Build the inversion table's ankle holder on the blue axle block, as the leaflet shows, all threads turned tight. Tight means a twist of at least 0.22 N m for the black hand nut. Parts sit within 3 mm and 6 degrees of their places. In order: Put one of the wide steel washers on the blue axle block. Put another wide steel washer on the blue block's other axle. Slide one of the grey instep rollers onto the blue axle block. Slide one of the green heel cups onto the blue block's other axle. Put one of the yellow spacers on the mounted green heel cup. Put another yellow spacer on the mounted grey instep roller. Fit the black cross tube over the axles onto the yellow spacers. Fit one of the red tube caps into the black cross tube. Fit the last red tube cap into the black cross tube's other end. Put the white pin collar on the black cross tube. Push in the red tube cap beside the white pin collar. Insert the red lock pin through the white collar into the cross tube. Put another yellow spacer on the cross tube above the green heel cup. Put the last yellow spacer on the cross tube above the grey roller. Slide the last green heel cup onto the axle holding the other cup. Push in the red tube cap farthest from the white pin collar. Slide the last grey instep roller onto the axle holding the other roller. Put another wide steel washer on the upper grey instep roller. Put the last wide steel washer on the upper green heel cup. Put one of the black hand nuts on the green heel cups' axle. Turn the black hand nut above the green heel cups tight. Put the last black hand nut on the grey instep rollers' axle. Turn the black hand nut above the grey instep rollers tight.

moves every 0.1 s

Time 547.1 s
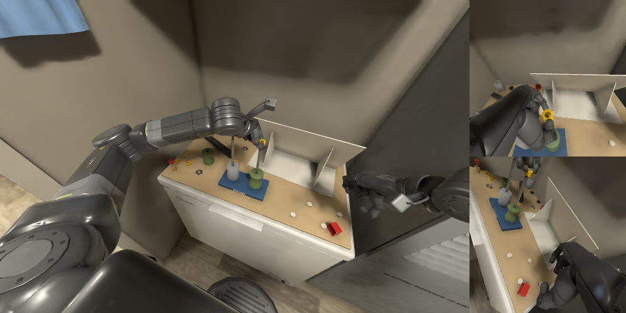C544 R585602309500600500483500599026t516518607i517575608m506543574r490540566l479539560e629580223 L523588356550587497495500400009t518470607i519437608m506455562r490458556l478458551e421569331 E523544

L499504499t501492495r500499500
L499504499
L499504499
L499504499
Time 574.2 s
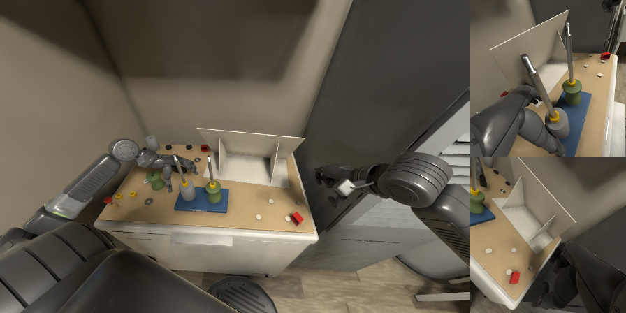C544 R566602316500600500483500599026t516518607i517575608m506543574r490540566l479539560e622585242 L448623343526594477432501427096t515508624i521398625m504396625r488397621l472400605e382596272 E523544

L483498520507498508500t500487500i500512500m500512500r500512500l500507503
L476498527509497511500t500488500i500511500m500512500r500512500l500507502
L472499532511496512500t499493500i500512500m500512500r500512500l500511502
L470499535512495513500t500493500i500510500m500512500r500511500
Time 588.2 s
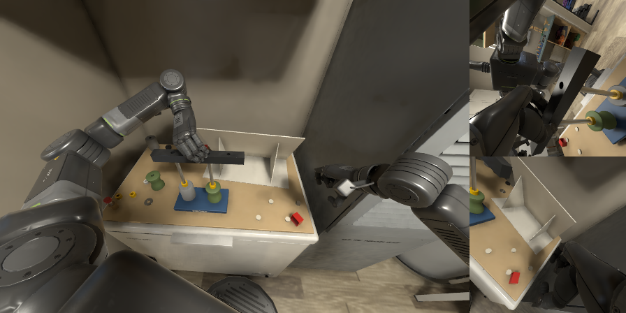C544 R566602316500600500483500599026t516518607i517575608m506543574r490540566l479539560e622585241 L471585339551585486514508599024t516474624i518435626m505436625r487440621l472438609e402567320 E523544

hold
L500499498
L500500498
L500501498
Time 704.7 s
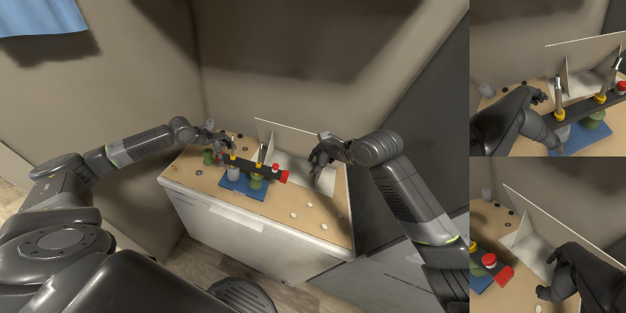C544 R569604346475597506524500597031t516515624i515579625m506543574r490540566l478539559e607595257 L491613369545587482459502409090t515507624i521403626m504401625r487400622l472404607e394577311 E523544

L465507515499509500500i500504500m500505500r500510500l500503501
L459508519499511500500i500503500m500505500r500504500l500501500
L456508522499511500500r500504500
L460511526500511500500t500504499i500499500m500501500r500502500
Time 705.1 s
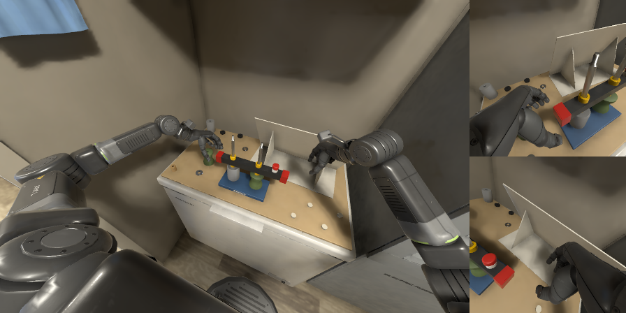C544 R569604346475597506524500597031t516515624i515579625m506543574r490540566l478539559e607595257 L474617377542587474446501416071t515496625i521410626m504409625r487409622l473411609e391575308 E523544

L467513532500512500500t499500500i500504500m500503500l499497499
L477514537500511500500i500501500m500501500
L488514538500509501500t500494500
L496512532500507501500t501488500i500503500m500503500
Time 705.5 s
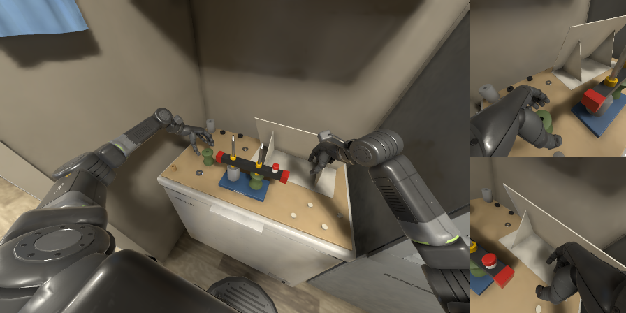C544 R569604346475597506524500597031t516515624i515579625m506543574r490540566l478539559e607595257 L464622389539586468435501424070t515496625i521412626m504411625r487410622l473411609e404581317 E523544

L500509523500505501500t501483499i500506500m500505499
L500504512t500504499i500499499m500499500
L500501503m500497500
hold
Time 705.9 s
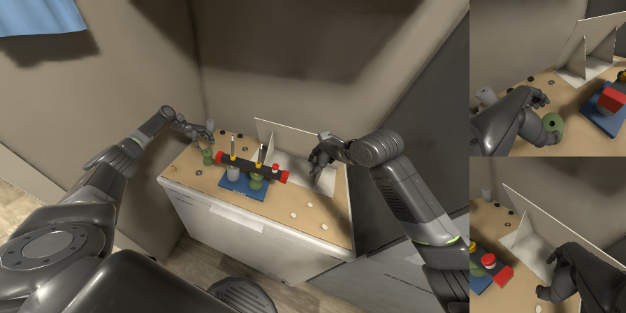C544 R569604346475597506524500597031t516515624i515579625m506543574r490540566l478539559e607595256 L463626398536586465431500428065t515492624i521412625m504412625r487410622l473410609e413581323 E523544

L500499498
Lt500501500
hold
L501501498
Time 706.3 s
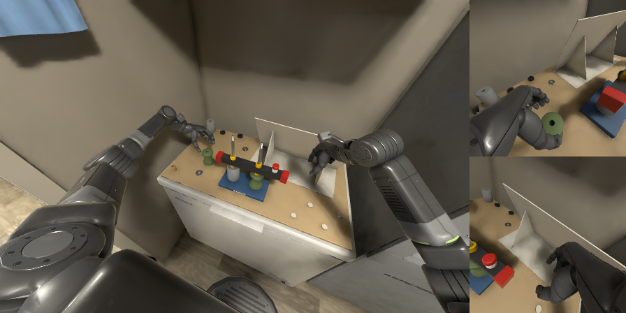C544 R569604346475597506524500597031t516515624i515579625m506543574r490540566l478539559e607595257 L463626398536587465431500428070t515496624i521411625m504411625r487410622l473410609e413581323 E523544

L502509497
L502517496
L501520496
L500517498
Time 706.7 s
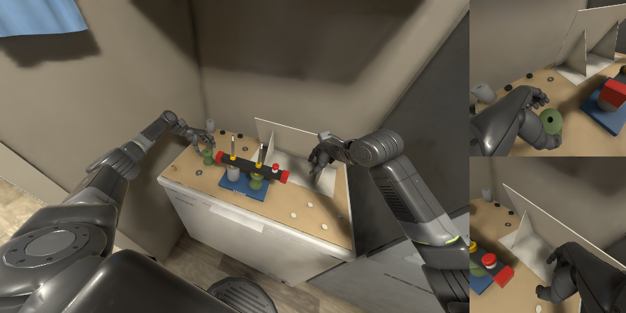C544 R569604346475597506524500597031t516515624i515579625m506543574r490540566l478539559e607595257 L463632397536587465431500428070t515496624i521411625m504411625r487410622l473410609e414584322 E523544

L501509499
hold
hold
hold
L500498498
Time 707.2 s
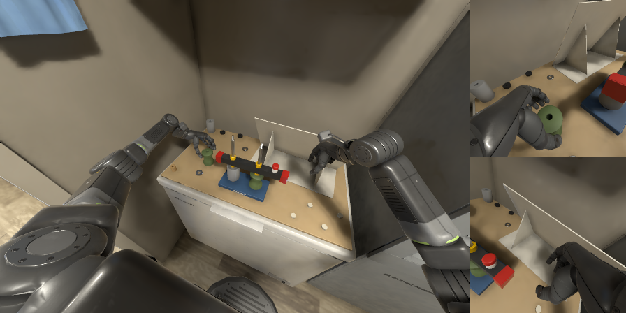C544 R569604346475597506524500597031t516515624i515579625m506543574r490540566l478539559e607595257 L464635397536587465431500428070t515496624i521411625m504411625r487410622l473410609e415585322 E523544

Lt500495500i500505500m500504500r500504500l499503500
Lt500490500i500511500m500510500r500509500l499508500
Lt500487500i500513500m500512500r500512500l500510500
Lt500490500i500506500m500510500r500510500l500507499
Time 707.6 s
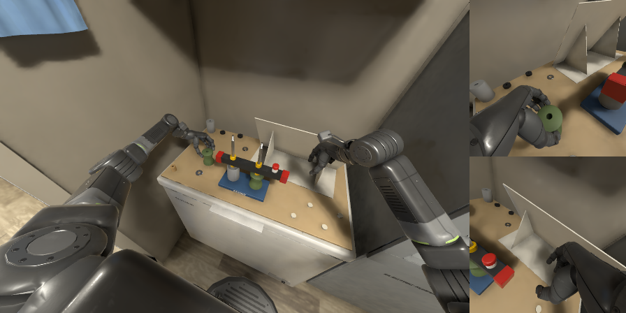C544 R569604346475597506524500597031t516515624i515579625m506543574r490540566l478539559e607595257 L463635397536587465431500428055t515489624i521420625m504418625r487419622l473419610e415585322 E523544

Lt500499500i500500501m500499500l500501499
Lt500490499i500504500m500501499r500502500l500501500
Lt501481498i500509499m500503499
Lt501478497i500512498m500506499
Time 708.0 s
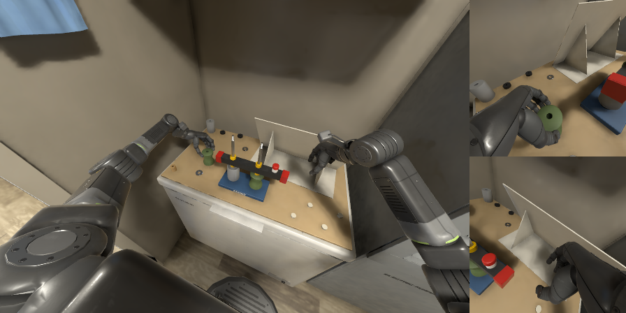C544 R569604346475597506524500597031t516515624i515579625m506543574r490540566l478539559e607595257 L463635397536587465431500428053t515487624i521420626m504418625r487424622l473422609e415585322 E523544

hold
Lt501478496i499514498m500509499r500502500l499502500
hold
hold
L500491499e498494501
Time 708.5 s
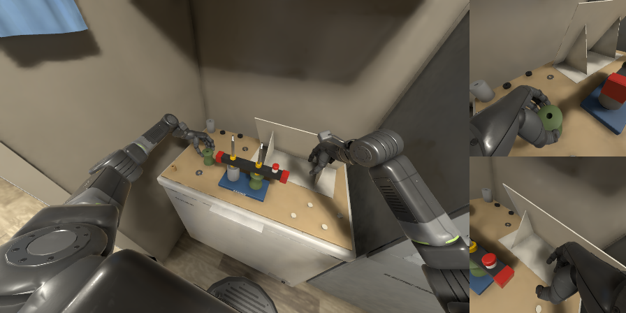C544 R569604346475597506524500597031t516515624i515579625m506543574r490540566l478539559e607595257 L464635397536587465431500428052t515486624i521420625m503419625r487425622l472424609e415585322 E523544

L502483498500501500500e496491502
L508472496500502500500
L517465492500505500500
L525457489500507500500
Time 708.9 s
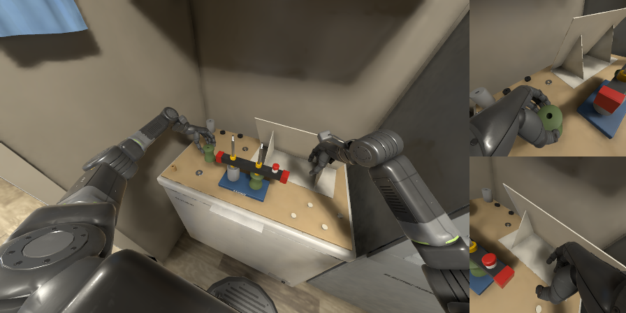C544 R569605346475597506524500597031t516515624i515579625m506543574r490540566l478539559e607595256 L466627396535587464429500429052t515486624i521420625m503419626r487426622l472424609e413581323 E523544

L532455487500509500500
L535455486500510500500
L536454486500510500500
L534455486500510500500
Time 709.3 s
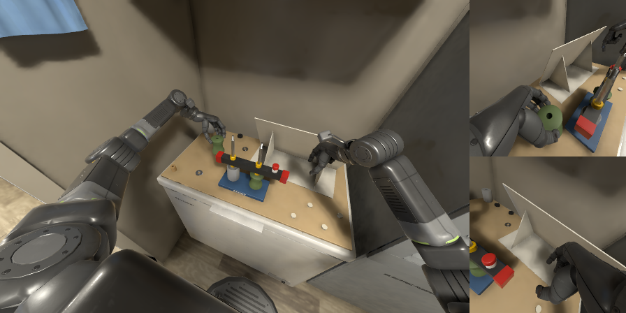C544 R569604346475597506524500597031t516515624i515579625m506543574r490540566l478539559e607595256 L480607391529587460420500440052t515486624i521420625m503419626r487426622l472424609e416576327 E523544

L535454486500510500500e518480512
L534454486500510500500e522480513
L534454486500510499500e525480513
L535455485500509499500
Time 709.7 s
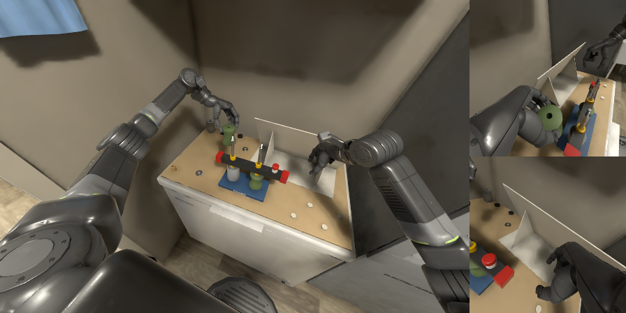C544 R569605346475597506524500597031t516515624i515579625m506543574r490540566l478539559e607595256 L492590386524587456413500451052t515486624i521420625m503419626r487426622l472424609e425568332 E523544

L535454485500509500500
L535455484500510500500
L535457482500511500500
L534463474500512500500
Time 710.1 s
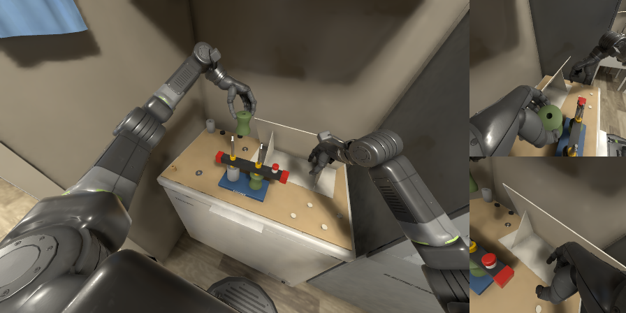C544 R569605346475597506524500597031t516515624i515579625m506543574r490540566l478539559e607595256 L506572380518587453407500464052t515486624i521420625m503419626r487426622l472424609e438559336 E523544

L533469465500513500500
L528480458500512500500
L522490457500511500500
L514496464500509500500e502504500
